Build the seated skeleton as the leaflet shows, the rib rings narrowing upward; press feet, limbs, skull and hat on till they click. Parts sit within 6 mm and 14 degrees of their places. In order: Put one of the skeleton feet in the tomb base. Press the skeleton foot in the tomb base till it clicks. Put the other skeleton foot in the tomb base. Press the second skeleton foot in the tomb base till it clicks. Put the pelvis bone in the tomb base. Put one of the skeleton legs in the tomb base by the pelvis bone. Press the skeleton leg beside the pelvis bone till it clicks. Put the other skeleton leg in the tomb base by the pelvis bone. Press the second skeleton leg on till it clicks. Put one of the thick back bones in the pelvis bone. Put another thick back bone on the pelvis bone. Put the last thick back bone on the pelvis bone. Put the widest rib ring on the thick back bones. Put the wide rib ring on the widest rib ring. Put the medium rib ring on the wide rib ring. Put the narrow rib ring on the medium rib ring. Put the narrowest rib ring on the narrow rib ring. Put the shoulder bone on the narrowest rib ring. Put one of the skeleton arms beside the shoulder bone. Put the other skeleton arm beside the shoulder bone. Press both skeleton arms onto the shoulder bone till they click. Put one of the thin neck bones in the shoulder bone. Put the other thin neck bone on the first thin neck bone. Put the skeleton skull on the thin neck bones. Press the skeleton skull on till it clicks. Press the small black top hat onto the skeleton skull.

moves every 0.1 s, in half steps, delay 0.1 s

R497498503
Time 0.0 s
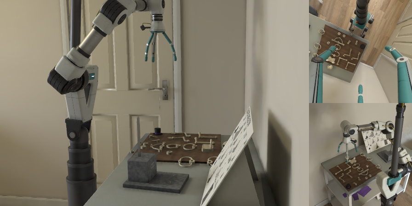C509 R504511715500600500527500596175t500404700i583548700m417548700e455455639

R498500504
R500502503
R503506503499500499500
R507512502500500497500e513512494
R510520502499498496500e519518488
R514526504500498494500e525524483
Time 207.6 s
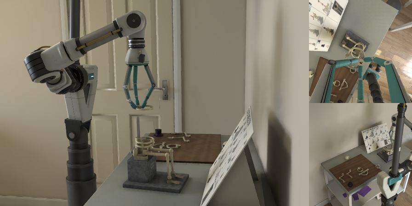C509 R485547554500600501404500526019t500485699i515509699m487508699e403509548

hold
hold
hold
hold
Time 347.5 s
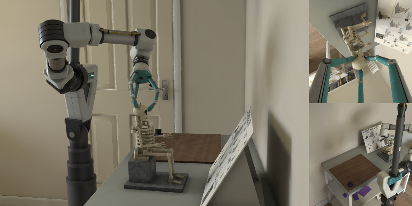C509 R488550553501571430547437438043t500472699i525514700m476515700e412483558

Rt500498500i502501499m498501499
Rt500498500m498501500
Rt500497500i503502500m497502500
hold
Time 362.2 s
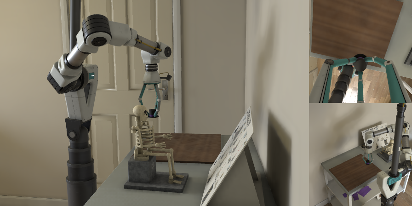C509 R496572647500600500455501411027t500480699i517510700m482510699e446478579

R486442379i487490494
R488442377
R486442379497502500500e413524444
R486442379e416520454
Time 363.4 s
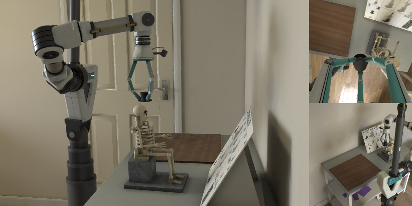C509 R490543581500600500452500412027t500479699i517510699m482510699e407488555

R486444379e479506494
R487452383500502500500e486504496
R488464390
R491494423497502500500
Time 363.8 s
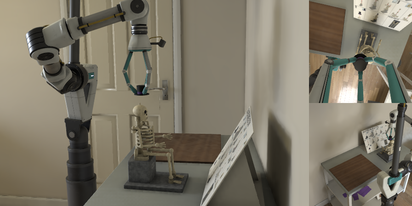C509 R488533558500600501452501412027t500479699i517510699m482510699e403489554

R494520457
R497526487
R499516499
hold
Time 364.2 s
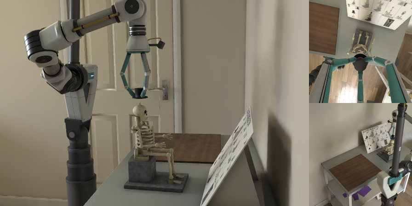C509 R487536551500600500451500413027t500479699i517510699m482510699e402491553

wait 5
Ri486491495
R500496506
hold
hold
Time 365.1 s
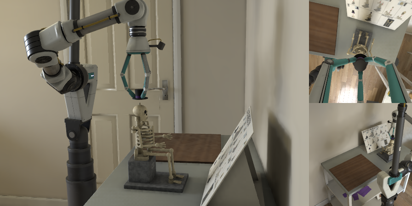C509 R487537552500600499451499413027t500479699i517510699m482510699e402492553

R498496504
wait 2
R496504504
R493510504
R493516504
R496514504
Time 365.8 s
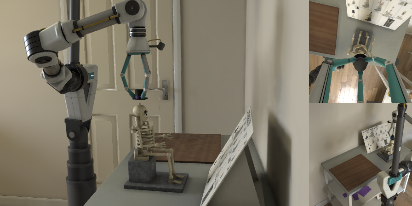C509 R487538552500600499452499413027t500479699i517510699m482510699e401492552

R498512504
R500508503
R498504504
hold
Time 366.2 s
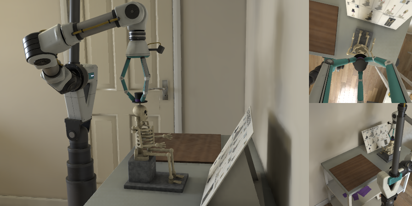C509 R487540552500600499452499413027t500479699i517510699m482510699e401494552

R496500504i486492495m513491495
R496500501
R499504501
R500506503
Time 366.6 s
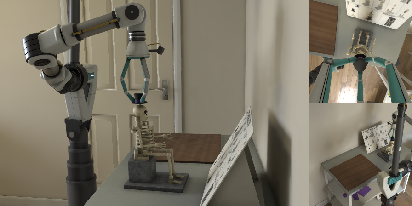C509 R486541552501600499451500413027t500479699i517510699m482509699e400494552

hold
hold
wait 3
Ri487491495m514492495
hold
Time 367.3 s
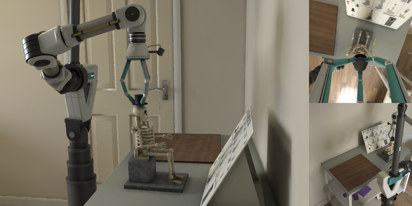C509 R487542552500600499451499413027t500479699i517510699m482509699e401494551

hold
R497504503
R499510501501500501500
R497516500
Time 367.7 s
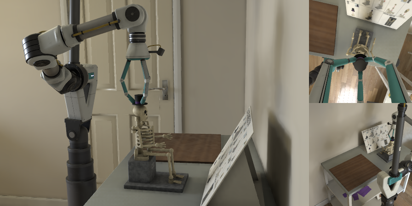C509 R487542552500600499451499413027t500479699i517510699m482510699e400494551

R499522499
R497526497500500503500
R497530497i485492496m513493496
R497532497501500504500
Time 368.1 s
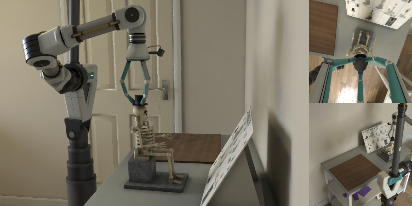C509 R487543552501600500452500413027t500480698i517510698m483510698e401495551

hold
hold
R496522498
R497512500500500500500
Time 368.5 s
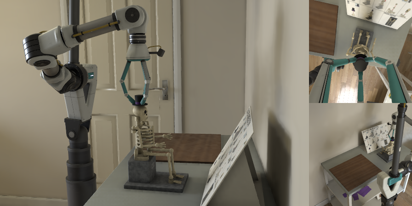C509 R487543552500600500452500412027t500480698i517511698m483510698e401495551

R496504501
R497496503e492498499
R497492503
R497492505
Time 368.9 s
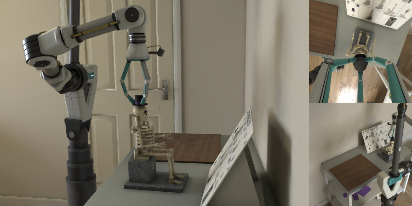C509 R487543552501600500452500412027t500479698i517510699m482510698e401495551

R497492505
R497492505
hold
hold
